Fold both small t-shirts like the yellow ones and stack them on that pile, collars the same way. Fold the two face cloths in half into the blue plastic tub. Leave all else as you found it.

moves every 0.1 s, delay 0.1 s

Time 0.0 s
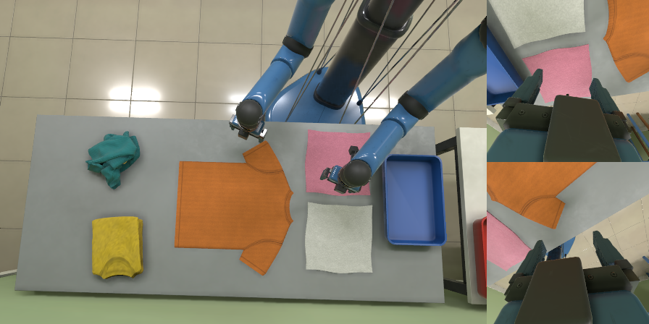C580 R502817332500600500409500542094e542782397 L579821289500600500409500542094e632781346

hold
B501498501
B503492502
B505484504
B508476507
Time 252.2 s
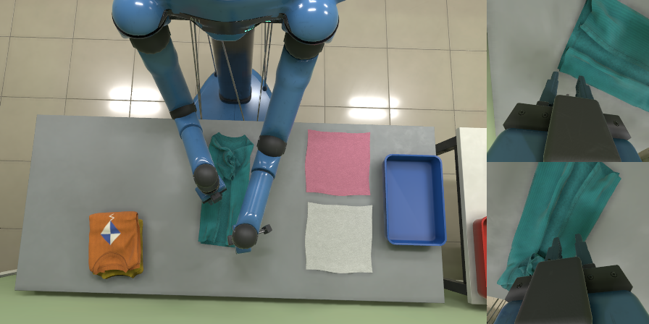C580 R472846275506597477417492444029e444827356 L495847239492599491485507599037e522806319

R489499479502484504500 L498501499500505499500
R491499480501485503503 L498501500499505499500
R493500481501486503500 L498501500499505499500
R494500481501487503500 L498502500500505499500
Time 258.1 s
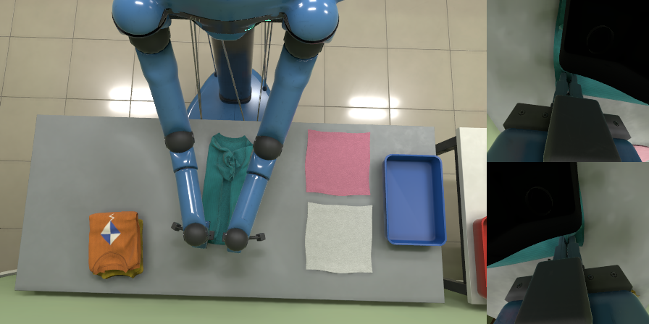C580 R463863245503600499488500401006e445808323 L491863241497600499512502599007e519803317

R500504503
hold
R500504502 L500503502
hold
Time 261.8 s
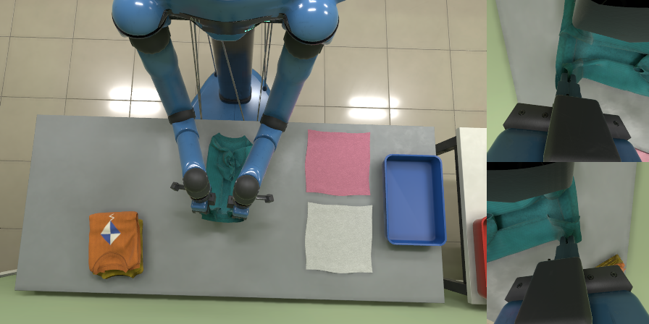C580 R465836266505593464487465407003e443826351 L494836263487593467510535593004e526824345

R503491521493500499500 L502491521493500503500
R503492523493500499500 L502492523494500503500
R503493525493500499500 L503493525494499502500
R503494526494500499500 L503494526495500502500
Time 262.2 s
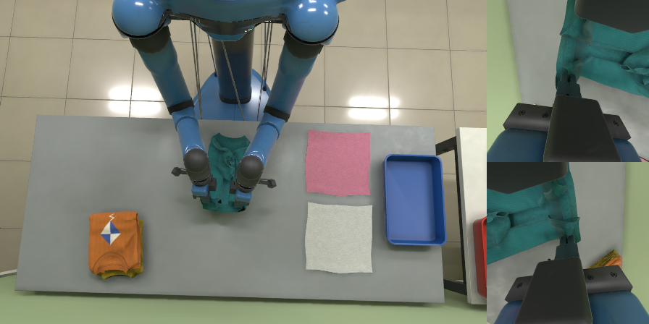C580 R467832276506588454487455412003e441829362 L495832272483589457508545589004e530828356

R504496527 L503497528497500501500
R504499528499500500500 L503500529499500501500
R504503529 L503502529
R504506530 L503505530
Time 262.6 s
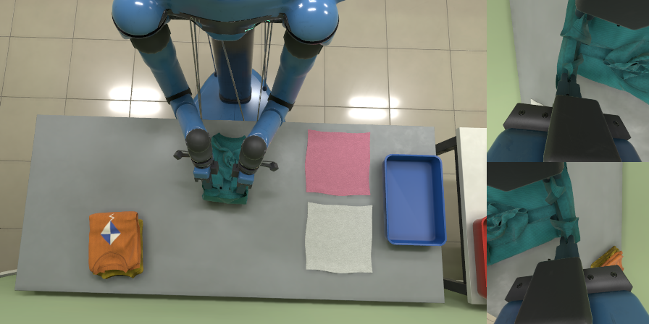C580 R468830288507586449486450415003e438831373 L496830285481586452506550587004e534831367

R503508531502500500500 L503508531501500499500
R503510532 L503510532502500499500
R504511531502500499500 L504511531503500500500
R504512529503499499500 L504512530503500500500
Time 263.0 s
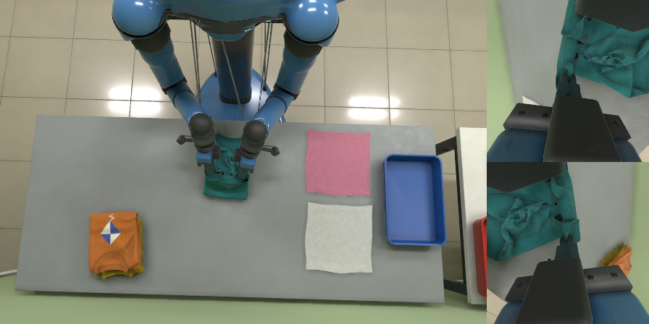C580 R470834302507586450486451414003e432832384 L497833298482587453507548587004e540832379

R503513527504499500500 L503513528503501500500
R503514526504500500500 L502513526504501500500
R503515524505500499500 L503514524505500499500
R502516522506500499500 L503516522506500499500
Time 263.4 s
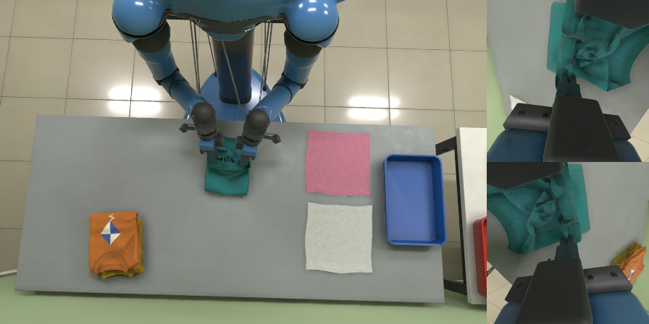C580 R471839314508589454486456411003e425831393 L499839311482589458507544590004e547831390

R502516521506499499500 L502516520506501500500
R503515519506499499500 L502515519506501500500
R502513516505500499500 L502513517505500499500
R502512515505500500500 L502512515505500499500
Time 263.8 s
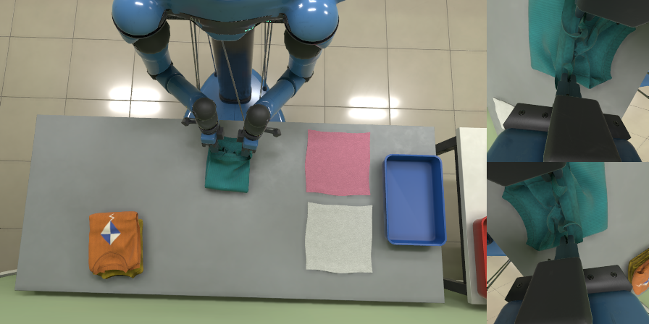C580 R472846323509592462486464408003e420830398 L500846320482592466508536593004e552830396

R502511513505499500500 L501511512505501499500
R501509511505499499500 L501510511505500499500
R501508509505500499500 L501508509505500500500
R501507507504500500500 L501506507504500500500
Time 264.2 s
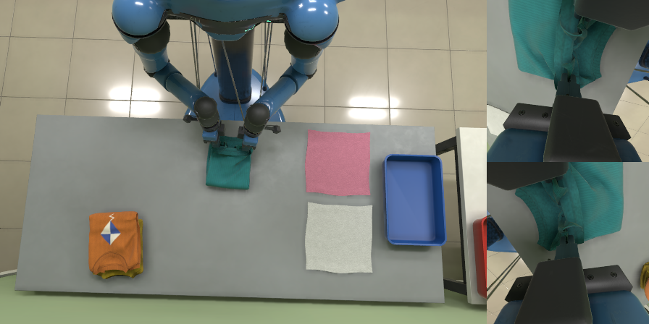C580 R473851329510595469487470405003e418829400 L501851326484595473509529595004e555829399

R501504504 L501503504
L500501502
hold
hold
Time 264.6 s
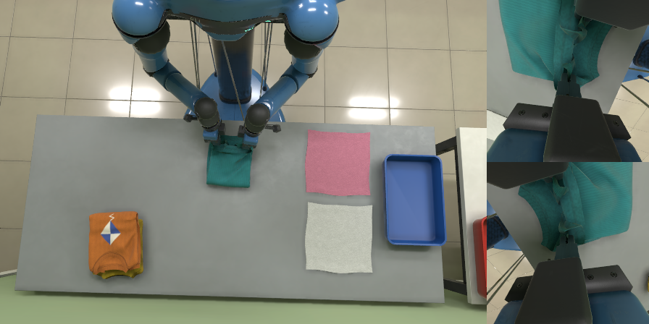C580 R474853331510596472487474404003e417829400 L501853328484596476509526596004e555829400

R499499501500500500510 L501500500500500500510
R499499501500500499512 L501501501500501500511
R500499502 L501501502
R500499502500500500510 L501500502500500500519
R500500503 L501500502
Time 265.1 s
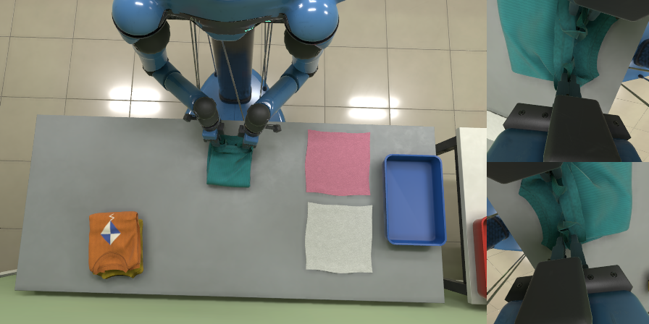C580 R473853332511595472487474404015e417829401 L501853328483596476510526596007e556829400

R500500503501500500508 L501500503500500500509
R500500504 L500500503
R500500504500500500500 L500499504
R500500504 L500499505
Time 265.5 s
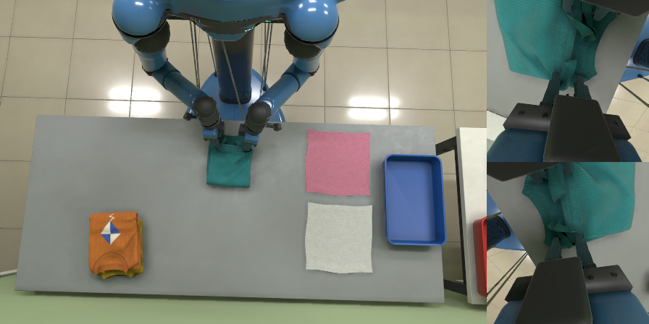C580 R473853333511596473487475404031e415829402 L502853330484596476510526596030e557828401

R501499505 L501500505
R501499505 L501499505
R501498505 L500498505
R501498505 L500498504
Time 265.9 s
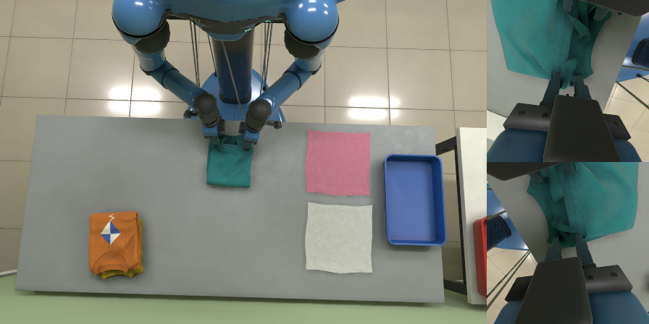C580 R474853335511596473487474404031e414828402 L502853332484596476510526596030e559828402

R500498504 L501499504
R500499502
hold
hold
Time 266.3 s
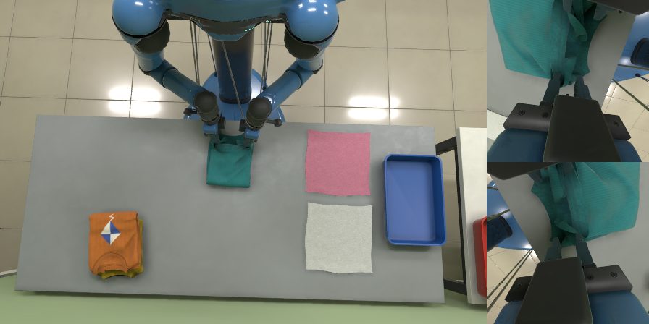C580 R474852337511596473487474404031e413828402 L502852333484596476510526596030e560827403

hold
R500499500 L500498500
R500494500e500495500 L500493500e500495500
R500486500e500486500 L500486500e500486500
R500479500e500480500 L500480500e500480500
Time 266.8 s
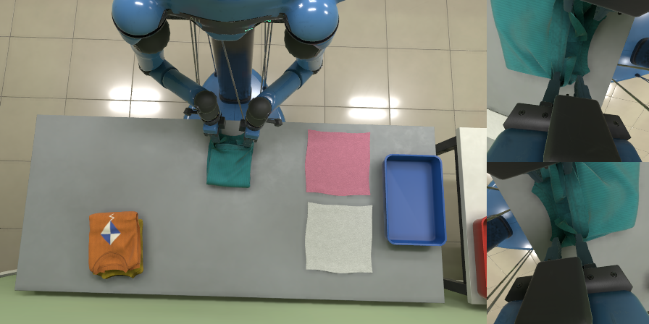C580 R474851337511596473487474404031e413828402 L502851333483596476510526596030e560826403

R500477500e500479499 L500478500e500479499
R500479500e500480500 L500479500e500480500
R500485500e499481501 L500484500e501481501
R500493500e498489501 Le501489501
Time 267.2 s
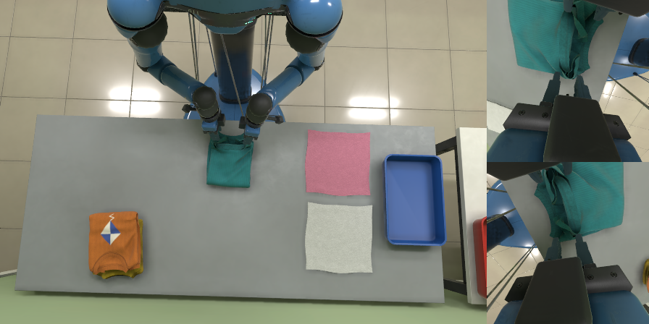C580 R474841337511596473487474404031e414819401 L502842333483596476510526596030e560818403

hold
L500499500
hold
hold
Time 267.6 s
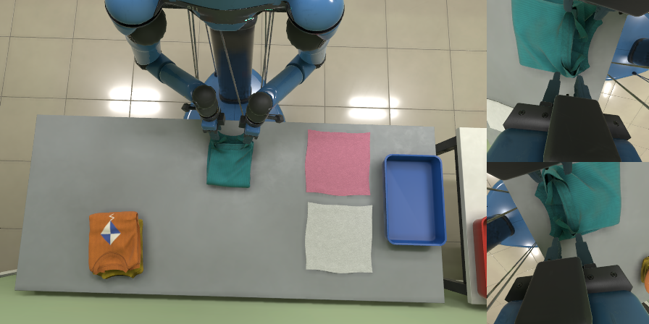C580 R474840337511596473487474404031e413816402 L502840333484596476510526596030e560815403

R499500493500500500497 L498500493500500500497
R498501486500500500494 L497501486500500500494
R498502483501500501500 L497502483501500500500
R497503483502500501490 L498504483502500499492
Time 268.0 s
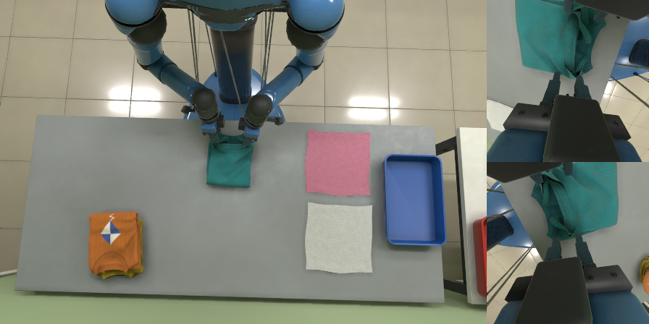C580 R473840334511596473487474404031e416816401 L501840330483596476510526596028e557816401

R497505483502500501500 L498505483
R498506483502500501495 L498505483502500499496
R498507483502500501500 L498507483503500498500
R498510483503500502497 L498510483503500497496
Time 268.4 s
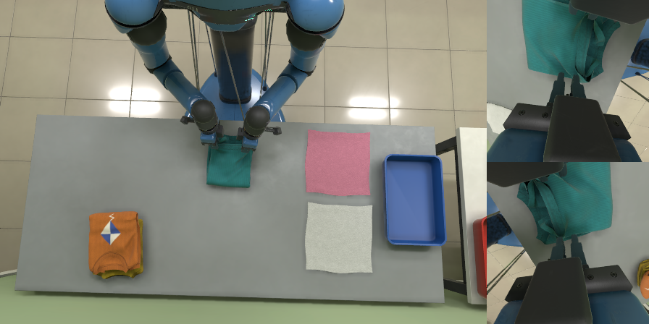C580 R472842326510597476487477403016e422818398 L500842323485597479510523597016e551818395

R498513484504500502500 L498513484503500497500
R499515486505500502500 L498516486504500497500
R499516492504500502500 L499517492504500498500
R500516499504500501500 L500516499503500498500
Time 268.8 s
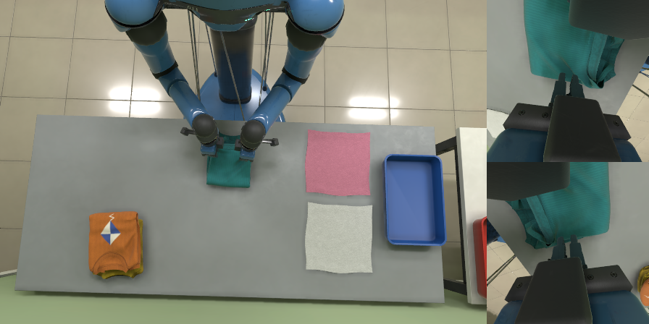C580 R472848319507598482488483402013e428819392 L499848315489598485511517598012e545819388

R501514503503500501500 L500513503502500498500
R500511505 L500511506501500499500
R501507511 L502507511
R502504516 L502503516
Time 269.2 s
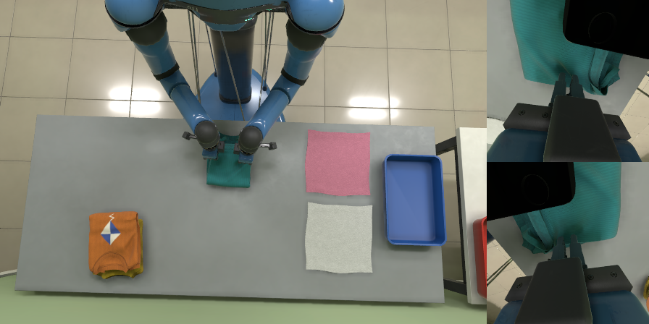C580 R471854319505599487488487402013e428819392 L499855316491599488511513599012e545819388

R502502519 L502501519500500500500
R502501521 L502501521
R502501523 L503501522
R503500522500500499500 L503501522500500501500
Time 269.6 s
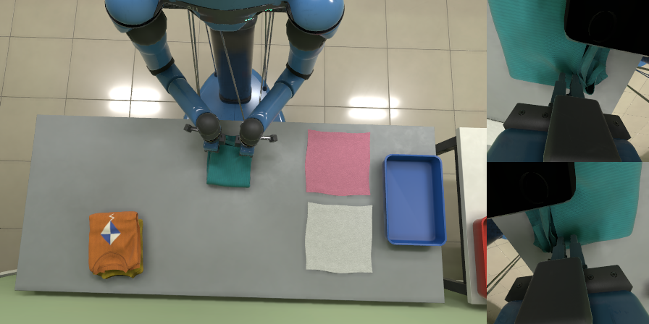C580 R472856327505599486488487402013e423818397 L500856324492599488512513599012e550818394

R502499518499500498500 L502500518499500502500
R501498514498500498503 L501498514498500502504
R501493509498500499500 L501492509498500502500
R501486503497500499509 L501486504497500502509
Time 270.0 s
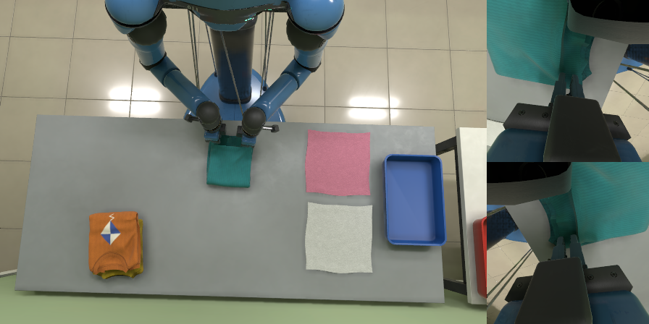C580 R473855336507599485488485402013e416816402 L501856332490599486511515598012e557816400

R500482496497500499500 L500483496497500502500
R499482488497500500507 L499482488497500501508
R497483479497500500500 L497483479
R497485473498500500509 L496485473499500500509
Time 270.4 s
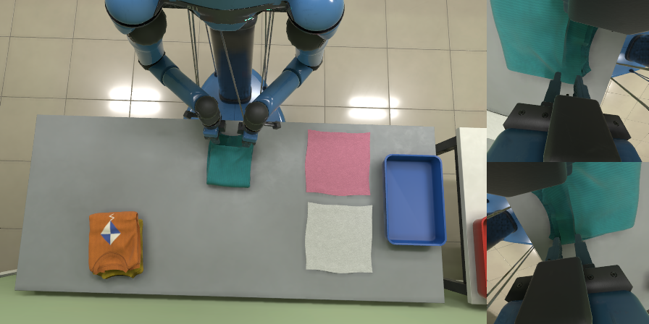C580 R473848334508598480488481403029e417817401 L501848331487597482511520597029e557816401

R496490470500500501500 L496490469500500499500
R496495468502500501509 L497495468501500499509
R496497466503500501500 L496497466503500498500
R496498466504500502503 L496498466504500497503
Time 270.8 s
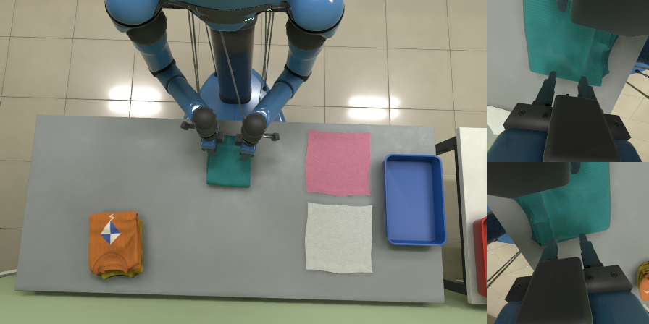C580 R472844321508598480488481403047e426819394 L500844318488598482511519597047e547819390

R497499468505500502500 L496498468504500497500
R497499471505501501500 L497499471504500498500
R497500475504501501500 L497500475504500498500
R498503479503500501500 L497502479504500498500
